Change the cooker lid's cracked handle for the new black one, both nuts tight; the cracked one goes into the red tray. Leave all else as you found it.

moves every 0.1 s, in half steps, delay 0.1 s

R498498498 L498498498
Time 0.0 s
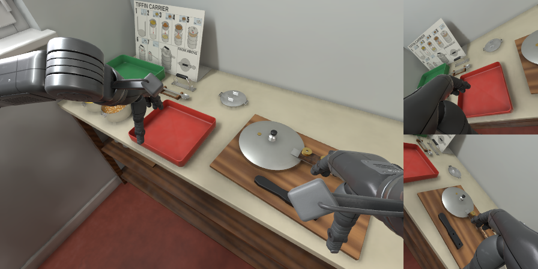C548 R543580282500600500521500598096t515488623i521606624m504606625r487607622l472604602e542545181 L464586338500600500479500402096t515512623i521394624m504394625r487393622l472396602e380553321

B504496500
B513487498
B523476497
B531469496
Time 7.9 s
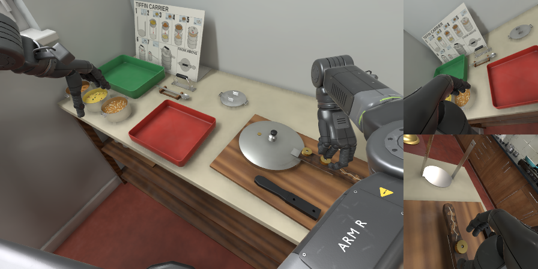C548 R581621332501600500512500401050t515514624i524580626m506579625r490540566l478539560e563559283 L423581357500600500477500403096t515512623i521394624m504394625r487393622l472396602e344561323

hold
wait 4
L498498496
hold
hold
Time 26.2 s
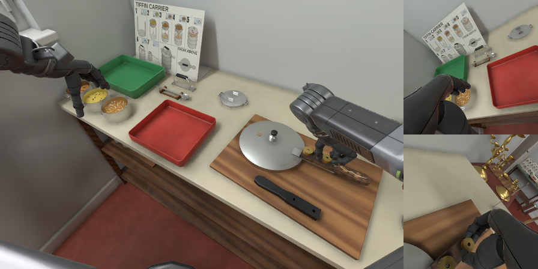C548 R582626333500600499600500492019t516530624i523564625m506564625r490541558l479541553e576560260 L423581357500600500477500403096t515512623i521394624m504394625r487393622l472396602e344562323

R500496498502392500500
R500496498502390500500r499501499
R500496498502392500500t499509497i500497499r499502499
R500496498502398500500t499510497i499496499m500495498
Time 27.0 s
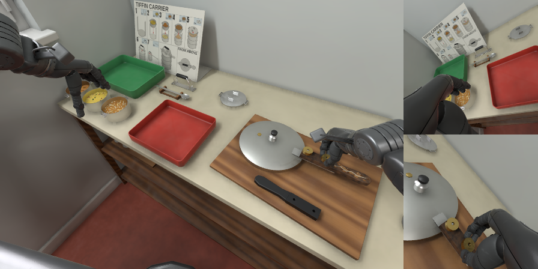C548 R582626333500600500521500598019t515530624i523563625m506564625r490543556l478542551e583574231 L424581357500600500477500403096t515512623i521394624m504394625r487393622l472396602e344562323

R500496500500416500500t499511497i500496499m500495498
R500496500500412500500t499508498i500498500m501497499
R500498500502408500500t498506499i500499500m501498499e498508557 Le500498500
R500498498500400500500t498504499r500499501l500500501
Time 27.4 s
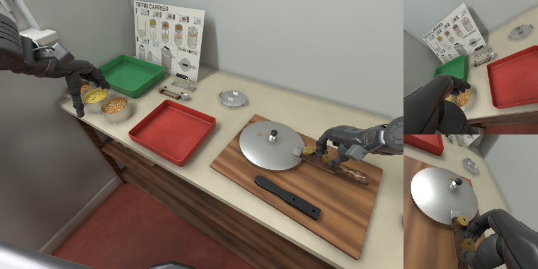C548 R583626333500600500463500593018t515530624i524563625m506564625r490543556l478542551e583574235 L424581357500600500477500403096t515512623i521394624m504394625r487393622l472396602e344562323

R498498498500392500500t498503499i500499499m500498499r500499503l501499502
R498498498500388500500t499502499m500498499r500499504l501499503
R496498498498388500500i499500500r500499504l501499503
R496498498498388500500t499503499i499499500r500499503l500499503e451494630
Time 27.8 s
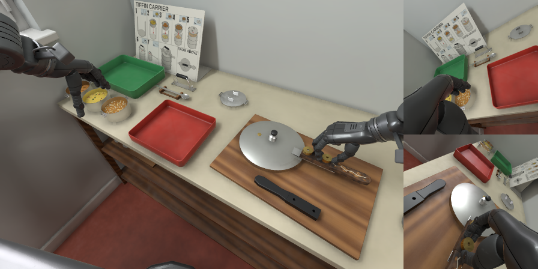C548 R583626333500600501411500545020t515529624i524564625m506564625r490542558l479541553e581575253 L424581357500600500478500403096t515512623i521394624m504394625r487393622l472396602e344561323

R496496498498404500500t499507498i499496499m500496499r500500501l500500501
R496496496498444498500t500511497i499494498m500495498r500501498l500500499
Rl501501498
R496496496498496498500t500510498i500496499m500497499r500501497l501501498
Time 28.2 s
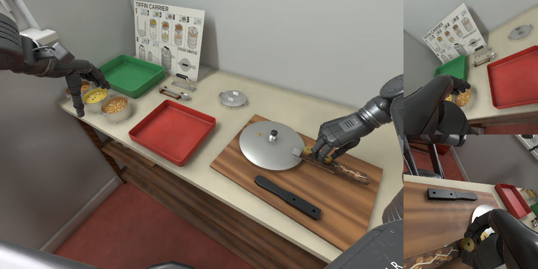C548 R583626334499600501401500486019t515529624i523564625m507563625r490542560l478540555e573574272 L423581357500600500477500403096t515512623i521394624m504394625r487393622l472396602e344561322

Rt500508498i500497499r500501497l500501498
Rr500500498
R498496498498502500500t500503499i499499500m500499500r500499500
R498496498500506500500t500500499i499500500m500500499r500500502l500500501
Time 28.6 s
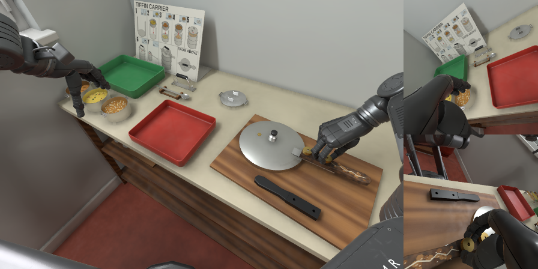C548 R583626333500600501401500484019t515529624i524563625m507563625r490543557l478541552e573574273 L424581357500600500477500403096t515512623i521394624m504394625r487393622l472396602e344561322

R498496498500510500500t500499500i500501500m500501500
R498496496500512500500t500499500i500502500m500502500r500500501
R498494498500538500500t500498500i500502500m500502500
R500492498500576500500t500496500i500504500m500504500e536496420
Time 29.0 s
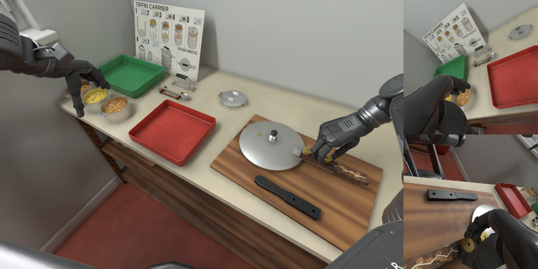C548 R582626333500600500401500490022t515527624i524565625m507565625r490543559l478541553e574574271 L423581357500600500477500403096t515512623i521394624m504394625r487393622l472396602e344561322

R500490496500604500500t500494500i500505500m500506500r500500502l500500502e543494387
R498490496500612500500t500496500l501497503e536498380
R498490496502612500500i500503500r500497504l501498504e526502383
R498496498502610500500r500498504l500500503e518502394
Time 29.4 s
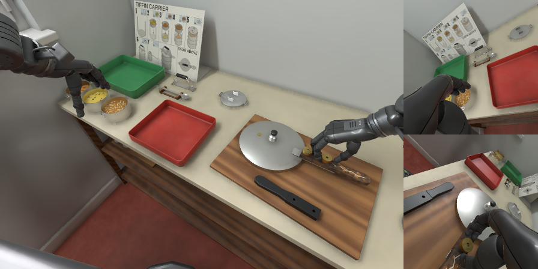C548 R583625333501600499413501549033t515522624i523570625m507570625r490542560l478541555e581573252 L424581357500600500477500403096t515512623i521394624m504394625r487393622l472396602e344561322

R498496500502604502500m500501500r500499504l500500503
R496498500502594502500r500500502
R496496498502588500500r500500502l501499502
R496496498502586500500
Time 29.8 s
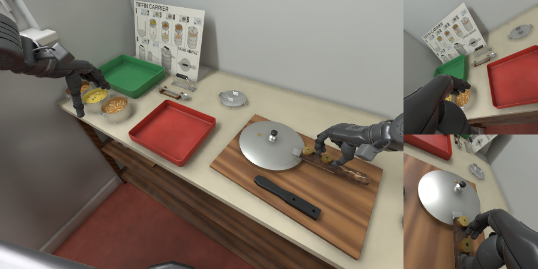C548 R583624333500600499467501595035t515522624i523571625m507572625r490540565l478539559e583575235 L423581357500600500478500403096t515512623i521394624m504394625r487393622l472396602e344561322

R498496498502586500500
R498498500500588500500
R498496500500592500500
R498496500500594500500e500480538
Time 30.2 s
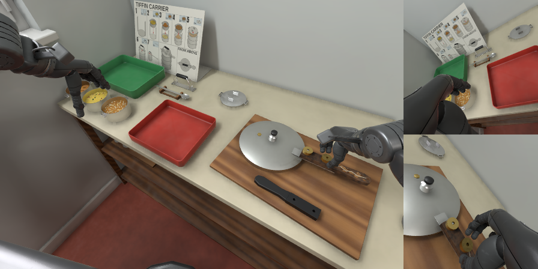C548 R582625333500600500527500596035t515522624i523571625m507572625r490540566l479539560e583575231 L424581357500600500477500403096t515512623i521394624m504394625r487393622l472396602e344561323

R498496500500602500500
R500496500500608498500
R498498498500614498500e485470596
R498498498498612500500
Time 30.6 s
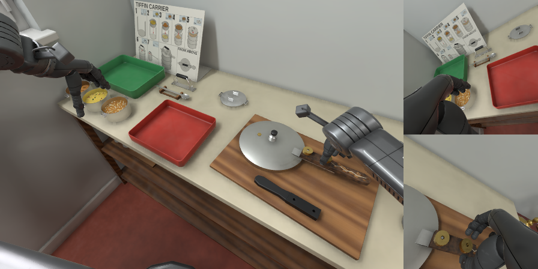C548 R582624333499600501582500557035t515522624i523571625m507572625r490540566l479539560e582571242 L424581357500600500477500403096t515512623i521394624m504394625r487393622l472396602e344561322

R500496498498614500500
R498498498498612500500e466484602
R498498498496612500500
R498498498496612500500e457484589
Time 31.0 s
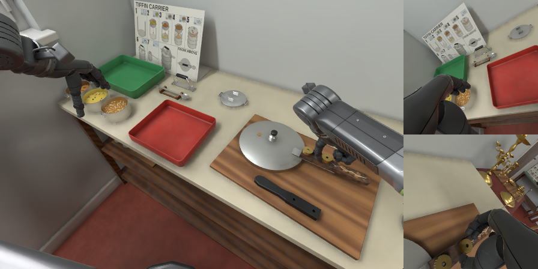C548 R583624333500600502598501482035t515522624i523571625m507572625r490540566l479539560e577567261 L423581357500600500477500403096t515512623i521394624m504394625r487393622l472396602e344561322

R496502496498614502500e454480581
R498502498498614500500e451484575
R498502498498612500500e455500569
R498504498500604500500e461504556
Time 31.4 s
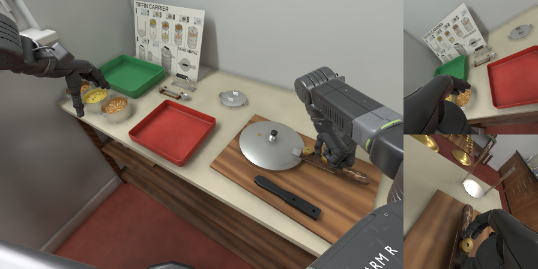C548 R582625333500600500556500417035t515522624i523571625m507572625r490540566l479539560e569564277 L423581357500600500477500403096t515512623i521394624m504394625r487393622l472396602e344561322

R500500498502566500500
R500498498500528500500
hold
hold
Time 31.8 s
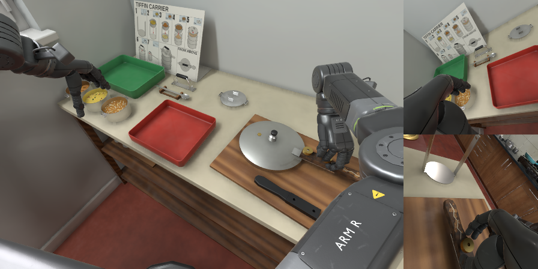C548 R583626333500600500510500400035t515522624i523571625m507572625r490540566l479539560e564565284 L423581357500600500477500403096t515512623i521394624m504394625r487393622l472396602e344561322

hold
R500500498500494500500t500504500i500496500m500496500
R500500498500490500500
R500498498500490500500t500504500m500496500
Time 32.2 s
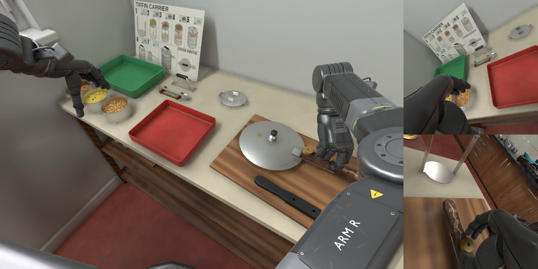C548 R582626333500600500511500401033t515522624i523571625m507571625r490540566l479539560e564565284 L423581357500600500477500403096t515512623i521394624m504394625r487393622l472396602e344561322

R500498498500490500500t500504500i500496500m500496500
R500498498500490500500m500496500
R500498498500490500500t500503500i500497500
R500496498502490500500t501504500i500499500
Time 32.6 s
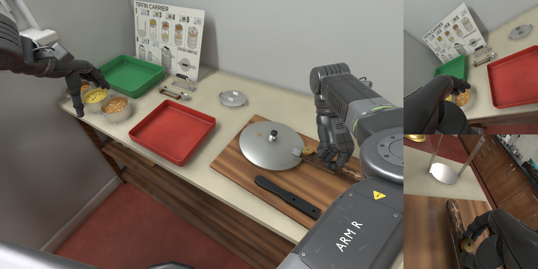C548 R583626333500600500518500402023t515527624i523565625m507566625r490540566l479539560e564564284 L423581357500600500477500403096t515512623i521394624m504394625r487393622l472396602e344561322

R498498498502484500500t501511497i499496499m499496498r500501498l500500498
R498498498500452500500r500500497l501500497e506478483
R500498498500416498500m500495498
R500496496500394498500t500511497i500495499r500500497l501501497
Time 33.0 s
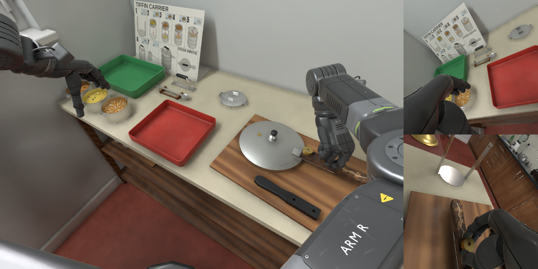C548 R583626334500600500534501406019t516530624i523564625m506564624r490541564l479539558e565562282 L423581357500600500477500403096t515512623i521394624m504394625r487393622l472396602e344561322

R500496496500392500500t500512496i500494498m500494498r500500497
R500496498500390500500t500515496i500494498m500494498l500500498e535488430
R498498498500390500500t500517495i499493498m500493498r500500497l500500498e540504420
R498498498500390500500t500518494m500493497l500500498e547534409
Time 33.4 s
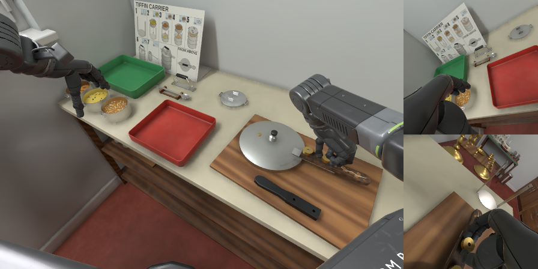C548 R583626333500600500589500454018t516530624i524563625m506564624r490540561l479540555e572558269 L423581357500600500477500403096t515512623i521394624m504394625r487393622l472396602e344561322

R500496498502392500500i499491498m500491497r500501497l500501498
R500496498502390500500t500516495i499491498l500501498
R500496498502390500500t500515496i499492498m500492498
R500496498500390500500t500513496i498494498m500493498r499501499l500501499
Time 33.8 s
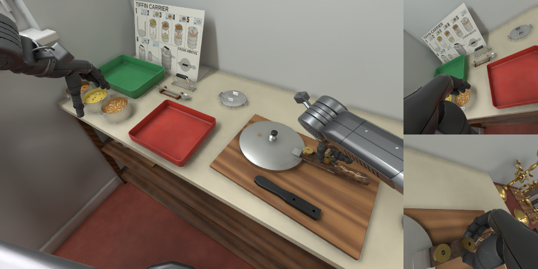C548 R582626333500600500596500529018t515531624i524563625m506564625r490541558l479540552e580565250 L423581357500600500477500403096t515512623i521394624m504394625r487393622l472396602e344561322

R500496498500392500500t500510497i499495498m500495498l500501499
R500498498502398500500t500508498i499497499m500496498
R500498498502406502500t500506499r500501499e504518455
R500496498502412502500 Le502506504
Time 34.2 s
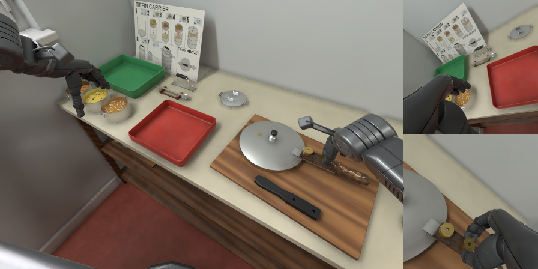C548 R582626333501600499550500587019t515530624i524563625m507564625r490542557l478542551e583572234 L424581357500600500477500403096t515512623i521394624m504394625r487393622l472396602e344561322

R500496500502416502500t500507498r500501499
R498498500500418502500
R498496500500416500500t500507498
R498496498502414500500t500508498
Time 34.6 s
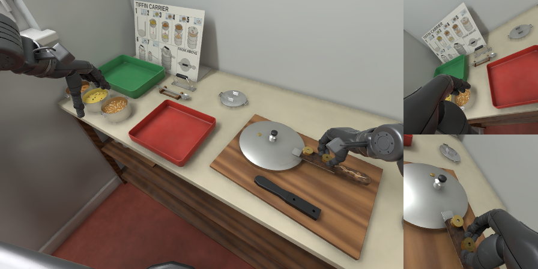C548 R583626333500600499492501600019t515529624i524564625m507564625r490542556l478542551e583574232 L424581357500600500478500403096t515512623i521394624m504394625r487393622l472396602e344562323

R500496498502410500500t500511497i499496499m499495499e498508557
R498496498500402500500
R498498500500394500500
R498496500500388500500t500509498m500495498
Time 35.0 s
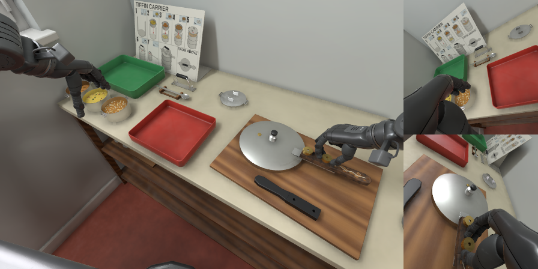C548 R583626333500600500435500576019t515530624i523564625m506564625r490543556l478542551e583575242 L424581357500600500477500403096t515512623i521394624m504394625r487393622l472396602e345562323

R498496498500386500500
R496498498500388498500t499508498i500496499e454496623
R496498498500404498500m500496499
R496496498498444500500t499507498i500497499m500497499
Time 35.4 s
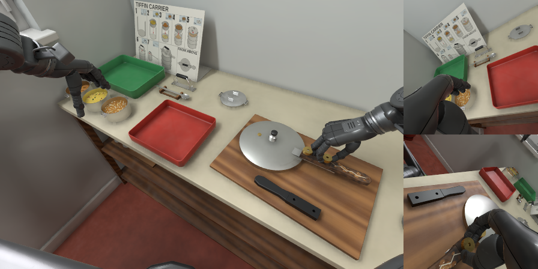C548 R583626333500600501400500508019t515529624i523563625m506563625r490543556l478542551e577575265 L424581357500600500477500403096t515512623i521394624m504394625r487393622l472396602e345562323

hold
Rt499507498i500498499m500498499
Rt499508498
R498496498500500498500r500500501
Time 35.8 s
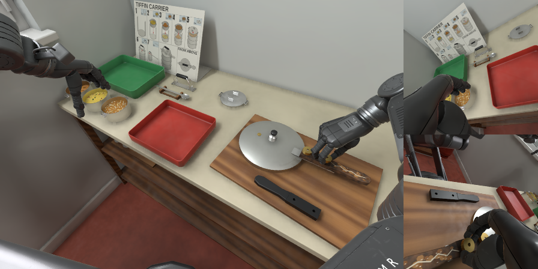C548 R582626333499600500401499484019t515529624i524563625m506563625r490543556l478542551e573575273 L424581357500600500477500403096t515512623i521394624m504394625r487393622l472396602e344562323

Rt500509498i499497500m500496499
R498496498500502498500t500506499i499498500m500498499r500501500
R498496498500506498500t500501500i500499500m500499500r500500499
R498498498500508500500t500499500i500501500m500501500
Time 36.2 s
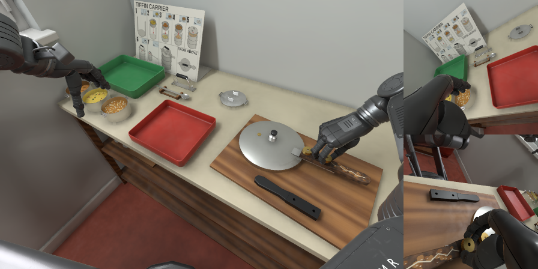C548 R582626333500600500401500484019t515529624i524563625m506564625r490543557l478542551e573574273 L424581357500600500477500403096t515512623i521394624m504394625r487393622l472396602e344562323

R498496498500510500500t500498500i500502500m500502500
R498496498500524500500t500498500i500503500m500503500
R498494498500560500500t500497500i500503500m500503500e530494437
R500492496502594500500t500495500i500505500m500506500r500499502l500499502
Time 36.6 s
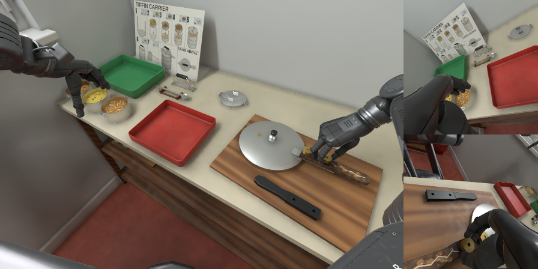C548 R582626333500600500400500494024t514527624i524565625m506566625r490542556l478542551e574575270 L423581357500600500477500403096t515512623i521394624m504394625r487393622l472396602e344562323

R500490496502610500500i500505500r500499504l500499503
R500488496502612500500l501497504e530498380
R498492498502610500500r500499506l501499505e520498398
R496496500502606502500i500501500
